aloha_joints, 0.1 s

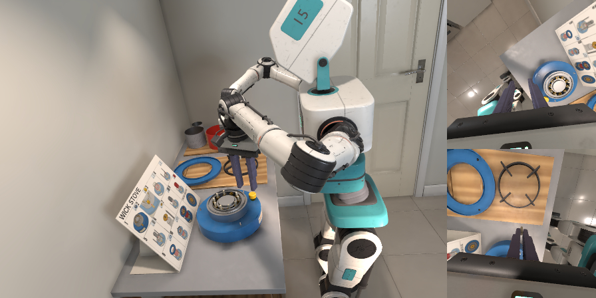R joints 113 41 -108 109 -75 83 -27, 428 -173 199, 0 -1 -100, -100 -2 0, 7. L joints 138 64 -111 123 120 -98 -55, 330 270 307, -1 0 -100, 92 -38 0, 37. Torso joints 398. Base. Camera 182 1012 829, 23 -86 -45, -97 -17 -18
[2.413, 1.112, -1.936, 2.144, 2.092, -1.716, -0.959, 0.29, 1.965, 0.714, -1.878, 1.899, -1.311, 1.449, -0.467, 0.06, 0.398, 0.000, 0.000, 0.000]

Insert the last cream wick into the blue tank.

[2.412, 1.115, -1.936, 2.145, 2.092, -1.716, -0.960, 0.29, 1.931, 0.519, -1.836, 1.796, -1.287, 1.428, -0.397, 0.05, 0.398, 0.000, 0.000, 0.000]
